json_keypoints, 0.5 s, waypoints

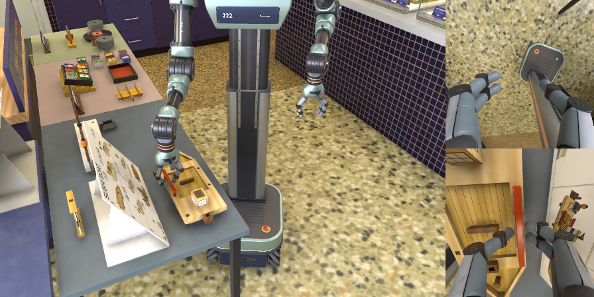R 493 -265 88, 4 -4 -100, 52 -86 5, 18, tips 0 -18 145, 12 17 146, -12 17 146. L 102 277 165, 0 2 -100, 28 -96 -2, 64, tips 0 41 145, 12 -40 146, -12 -40 146. Base. Camera 1539 65 1024, -80 -10 -59, -10 99 -2
{"right": {"points": [488.0, -260.7, 207.5, 482.7, -249.2, 86.6, 502.3, -281.7, 88.6], "thumb": [0.0, -18.3, 144.9], "index": [11.5, 16.9, 146.5], "middle": [-11.5, 16.6, 146.5]}, "left": {"points": [101.6, 274.7, 285.3, 113.3, 236.3, 164.7, 89.8, 317.1, 166.0], "thumb": [0.0, 41.4, 145.3], "index": [11.5, -39.9, 146.3], "middle": [-11.5, -39.9, 146.3]}, "base": [0.0, 0.0, 0.000]}

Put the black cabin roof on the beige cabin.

{"right": {"points": [488.2, -261.4, 215.6, 481.8, -247.8, 94.6, 503.9, -284.4, 96.9], "thumb": [0.0, -20.4, 144.9], "index": [11.5, 20.0, 146.5], "middle": [-11.5, 19.1, 146.5]}, "left": {"points": [101.3, 274.7, 285.2, 113.2, 236.2, 164.5, 89.6, 317.3, 165.9], "thumb": [0.0, 42.0, 145.3], "index": [11.5, -40.2, 146.3], "middle": [-11.5, -40.2, 146.3]}, "base": [0.1, 0.1, 0.000]}
